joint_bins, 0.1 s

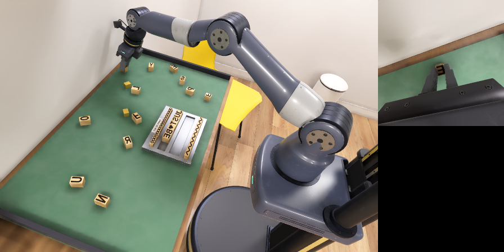R joints 18 75 24 5 64 -17, 768 -213 39, 31 -1 -95, -5 -100 0, 19. Torso joints 516. Base. Camera 351 536 627, 9 -68 -73, -94 -29 15

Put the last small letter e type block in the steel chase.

128 119 147 129 118 127 23 128 128 128 128
